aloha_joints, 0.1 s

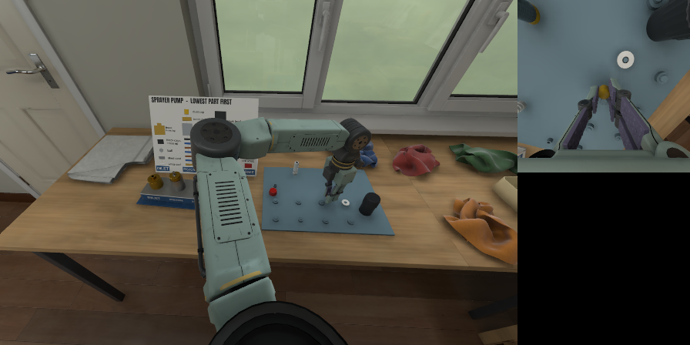R joints -35 102 98 98 80 80 -6, 736 -123 773, 0 0 -100, -83 -56 0, 16. Torso joints 586. Base. Camera 237 18 1320, 70 16 -69, 22 -98 0
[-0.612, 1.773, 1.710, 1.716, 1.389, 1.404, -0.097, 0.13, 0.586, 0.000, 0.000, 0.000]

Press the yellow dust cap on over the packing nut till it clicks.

[-0.684, 1.812, 1.664, 1.746, 1.349, 1.437, -0.059, 0.06, 0.586, 0.000, 0.000, 0.000]
